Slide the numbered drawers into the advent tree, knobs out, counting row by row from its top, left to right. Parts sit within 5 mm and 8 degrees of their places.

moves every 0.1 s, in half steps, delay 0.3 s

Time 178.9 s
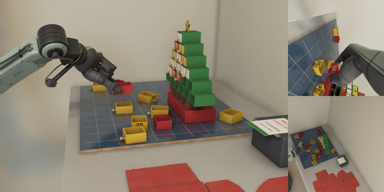C518 R474561478576564514482500598023t519527648i520584650m508553577r487550569e362555454

R587482459501508491500
R582484468499506492500
R558490483500504494500
R533496498
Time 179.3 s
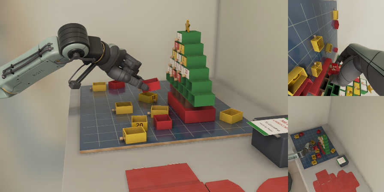C518 R498556466582556509489500599023t519527648i520584650m508554576r487552567e377552449

R512500504
hold
hold
R500500500
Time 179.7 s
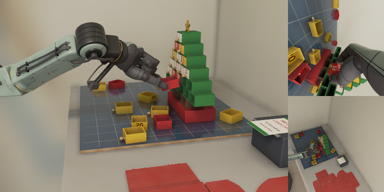C518 R509554463584554507492500600023t519527648i520584650m508554576r487552567e388548447

R503500501
R512498504498500501500
R519496505
R516496502
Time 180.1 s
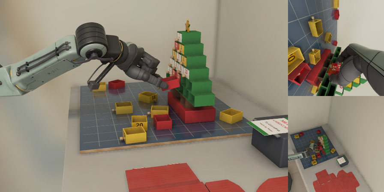C518 R509554463584554507492500600023t519527648i520584650m508554576r487552567e388548447

R509500501501500502500
R504506505
R504510509499500503500
R507504506500500504500
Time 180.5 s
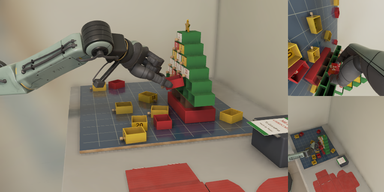C518 R512554463584554506492501600023t519527648i520584650m508554576r487552567e390547447

R512496502498498507500
R521488498498492516500
R530484495499488524500
R535484495499486524500
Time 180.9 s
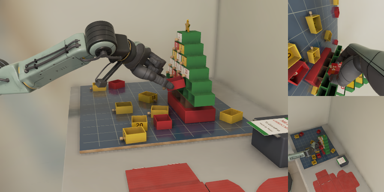C518 R514555465582556507492501600023t520527648i520584650m508554576r487552567e392546447

R532488498497488519500
R518494502497492510500
hold
hold
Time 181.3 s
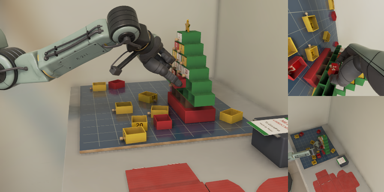C518 R520552464572569513482500598023t520527648i520584650m508554576r487552567e406538444

hold
Rt501508499i501492499
Rt500503500i500497500
Rt500499500i500501500
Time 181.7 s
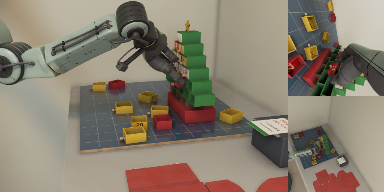C518 R521552464570571514480501598023t520527648i520584650m508554576r487552567e411535443

R500498500
Rt500499500
Rt500499500i500501500
Rt500497500i500503500
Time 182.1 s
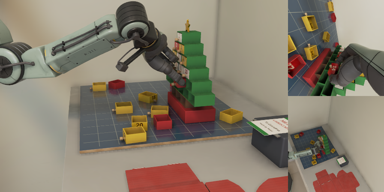C518 R521552464570571514480501598025t520526649i519585651m508554576r487552567e411535443

Rt500497500i500504500
Rm500500501r500499501
Rt500499500m500499506r500498506
R497500499t500501500m500500507r500497508
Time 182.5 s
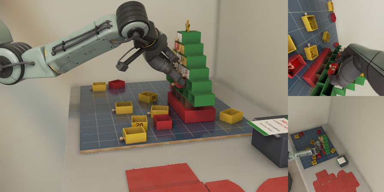C518 R521552464570571514480501598028t520523649i519588650m508554576r487552567e411535443

R479500495m500500507r500497508
R462502496501502502500m500500507r500499506
R458510508m500499506r500500504
R464516523r500500503
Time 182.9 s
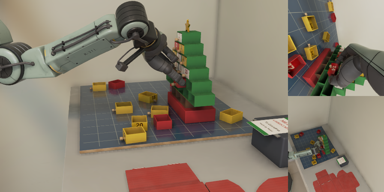C518 R520552464570570514480501598030t519522649i519590650m508553582r487549574e411535443

R477516535
R493512537m499500501
R510504526500502500500
R522498511i500499500
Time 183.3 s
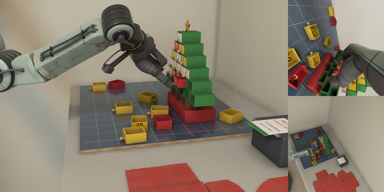C518 R512554467569571513481500598029t520523649i519590650m508552588r487548579e404540445

R525496503
R522496502
R516500502
R510500503
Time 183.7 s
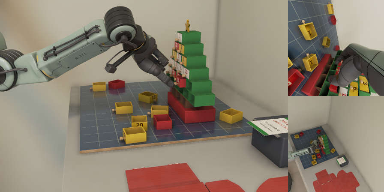C518 R514555471569571512482500598029t520523649i520590650m508552589r487548580e404540447

hold
hold
hold
R481500497
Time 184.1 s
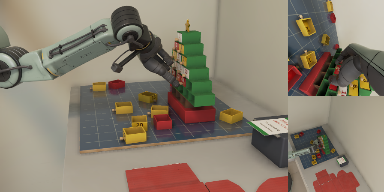C518 R518555472569571513482500598029t520523649i520590650m507552589r487548580e407538447

R459500495502500499500
R434508502502500495500
R414518510501500491500
R403526517502502488500
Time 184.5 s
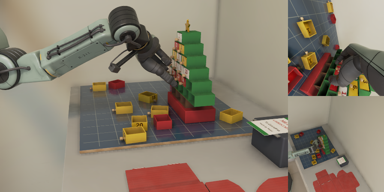C518 R515555472569571513482500598029t520523649i520590650m507552589r487548580e405539447

R403528521503502486500
R401530522503502486500
R404532523502502488500
R417536520503500490500
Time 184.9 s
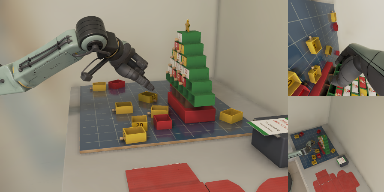C518 R499558473574566513483500599029t520523649i520590650m507552589r487548580e387549449

R436536517502500493500
R465530510500500496500
R490522502
R500512500
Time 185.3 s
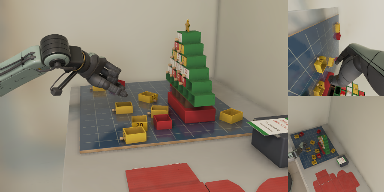C518 R476566479580558513484499599029t520523649i520590650m507552589r487548580e360555454

hold
R500500500
hold
R500504500
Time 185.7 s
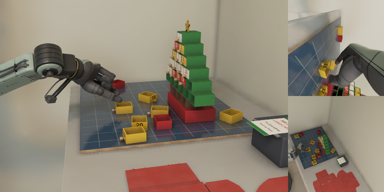C518 R474569479581557513484500599029t520523649i520590650m507552589r487548580e353556455

R500516500500502500500
R500528500
R500532500
R500530500
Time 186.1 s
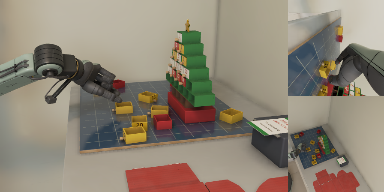C518 R474570479581557513484500599029t520523649i520590650m507552589r487548580e353556455

R502522499
R500514500
R500506500498500501500
hold
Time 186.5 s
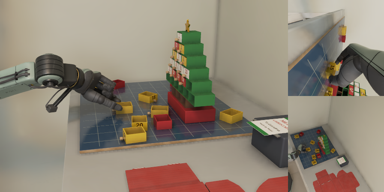C518 R474577479581557512485500599029t520523649i520590650m507552589r487548580e352556455

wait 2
R500502500t500503500i500495500
Rt500505500i500494500
Ri500494500
Rt499500500
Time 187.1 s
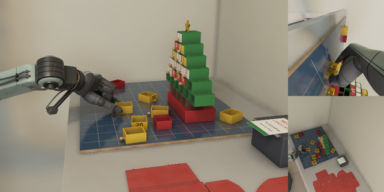C518 R474578479581557512485500599029t520523649i520590650m507552589r487548580e351556455

Rt500502500i500494499
Rt501507499i501491498m500500497r500501497
Rt501511498i501489497m501500496r500500496
R500496500
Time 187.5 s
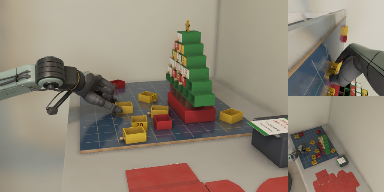C518 R474578479581557512485500599025t520525649i520586651m507552589r487548580e351556455

R500480500t501512498i501490498m500500496r500500497
R501460497m500500496r500500497
R514450486501502497500m500500496r500500497
R530450473502502495500m500500496r500501497
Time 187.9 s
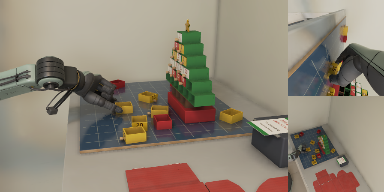C518 R474578479581557512485500599023t520526649i520584650m508552585r487548576e351556455

R547458456501502491500m500500496r500501497
R563464443501504487500
R569468436503506486500m500501497r500501497
R571472435501506487500
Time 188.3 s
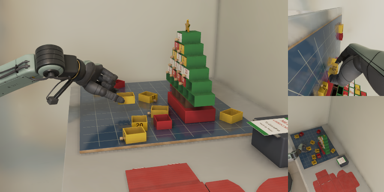C518 R476569477582556512486500599023t520526649i520584650m508553581r487549573e356555455

R571474435500506485500
R571474440500506485500m500501499r500501498
R568478449500506489500
R563484462499504492500
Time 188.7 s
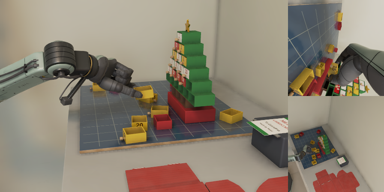C518 R492560463588547510489500599023t520526649i520584650m508553577r487550569e369554450

R545490482500502494500
R527496498
hold
hold
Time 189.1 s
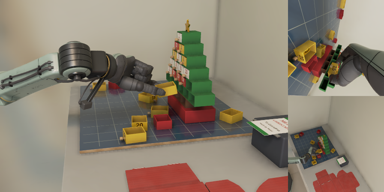C518 R508555451592539507492500600024t520526649i520584650m508554576r487551567e381550445

hold
R500500500
R503500501
R512498502
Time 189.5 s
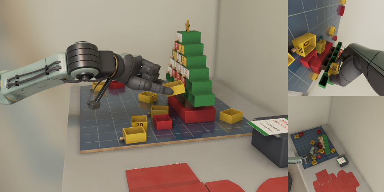C518 R511555451592538507493500600024t520526649i520584650m508554576r487551567e384549444

R520494503498500501500
R519496503
R510500503
R502506506
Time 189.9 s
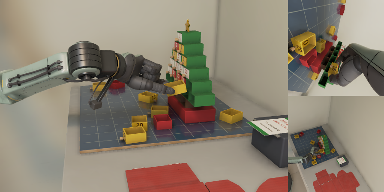C518 R512555451592538507493500600024t520526649i520584650m508554576r487551567e385549444

R501510508501500502500
R506504504500500504500
R513496501499498509500
R521488498498492516500
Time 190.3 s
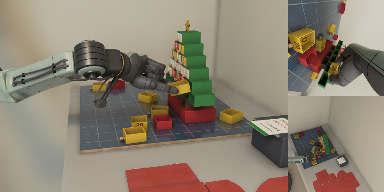C518 R515555452592538506493501600024t520526649i520584650m508554576r487551567e387548444

R528484495498488522500
R533484498499486524500
R532488498497488520500
R517494500498492512500
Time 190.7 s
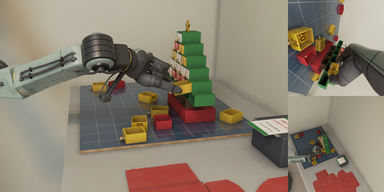C518 R517554452589545508490501600024t520526649i520584650m508554576r487551567e393546442

R504498500
hold
hold
Rt500508499i501492499
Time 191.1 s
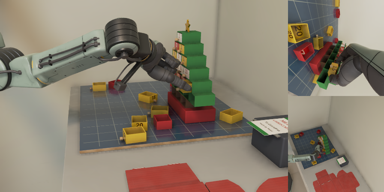C518 R523553452581557515481500598024t520526649i520584650m508554576r487551567e406537438

Rt500503500i500497500
Rt500499500i500501500
hold
Rt500499500
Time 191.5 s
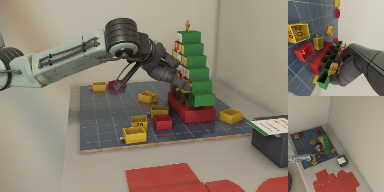C518 R523552452581557515481501598024t519526649i520584650m508554576r487551567e406537438

Rt500499500i500501500
Rt500497500i500503500
Rt501497500i500504500
Rt500498500m500500501r500499501
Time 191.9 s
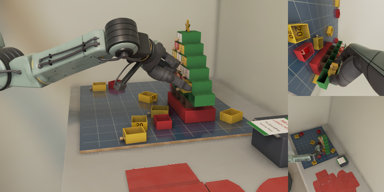C518 R523552452581557515481501598027t519524649i520586650m508554576r487551567e406537438

Rt500500499m500499506r500498506
R496500500t500501500m500498509r500498509
R480500497m500498509r500498509
R462500496m500500507r500499506
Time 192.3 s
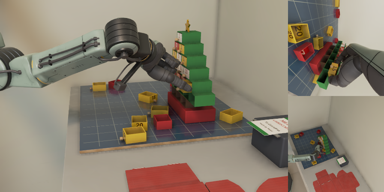C518 R523552452581557515481500598031t520522649i520590650m508554576r487551568e406537438

R457508506m500500505r500500504
R463514521
R479516534
R496512538
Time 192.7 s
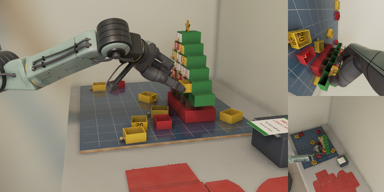C518 R517553452581557515482501598029t520522649i520590650m508552587r487548578e403540439

R510504526
R522496511
R526494505
R523498504
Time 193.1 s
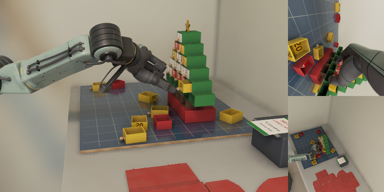C518 R514555458581557515482501598029t520523649i520590650m508552589r487549579e397543442

R516498502
R509500501
hold
hold
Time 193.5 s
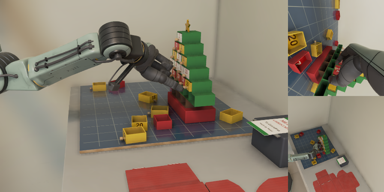C518 R519555460581557515481500598030t520522649i520590650m508552589r487549579e401541442

hold
R480500499501500502500
R461500505500500504500
R451502534497494510500
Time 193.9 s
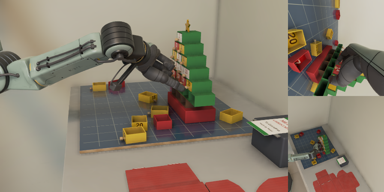C518 R520555460581557515481500598030t520522649i520590650m508552589r487549579e402541442

R452504569496490517500
R451506595495486526500
R453506609493480531500
R454506613490478534500
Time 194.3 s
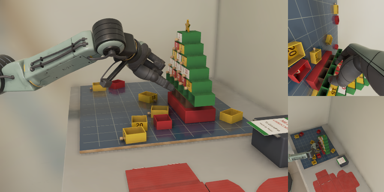C518 R513555463578560516480500598030t520522649i520590650m508552589r487549579e398543444

R454506613487476537500
R455506615486476540500
R458506616483476539500
R458506618481474538500
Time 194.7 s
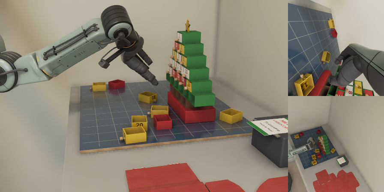C518 R499558489558579521465501594030t520522649i520590650m508552589r487549579e401542452

R458508618481474538500
R460508615482476535500
R458508611480478532500
R461510603480480525500
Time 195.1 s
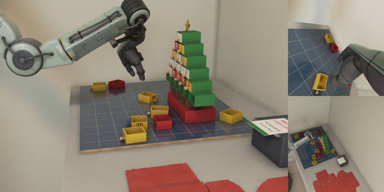C518 R488560515528594517447501585030t520522649i520590650m508552589r487549579e412535465

R465510596484484519500
R467510586488486518500
R471514574488490513500
R475516566491492510500
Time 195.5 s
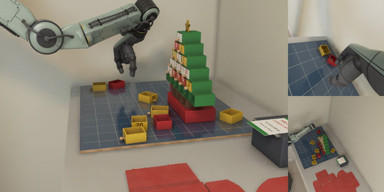C518 R478563538505600503434500575030t520522649i520590650m508552589r487549579e421522483

R482516548494494507500
R492516523
R497512503501500502500
hold
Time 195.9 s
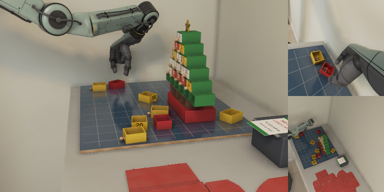C518 R471566554494600494428500570030t520522649i520590650m508552589r487549579e425510496

R502500499
hold
hold
R501516497501500497500
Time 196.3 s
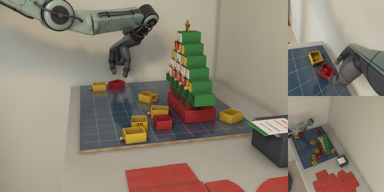C518 R471568555493600494428499569030t520522649i520590650m508552589r487549579e426507499

R500532496
R499536498
R500530500
R500522500499500498500
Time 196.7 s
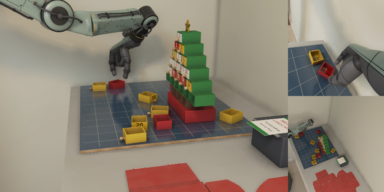C518 R471571555494600494428500569030t520522649i520590650m508552589r487549579e426507499

R500512500
hold
R500500500
hold
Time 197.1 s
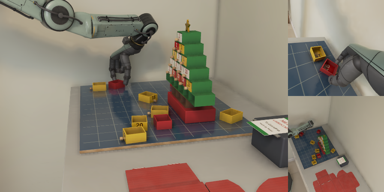C518 R471577555495600494428500569030t520522649i520590650m508552589r487549579e426507499

hold
R500502500t500504500i500496500
R500504500t500506500i500494500
hold
Rt499505500i500494500
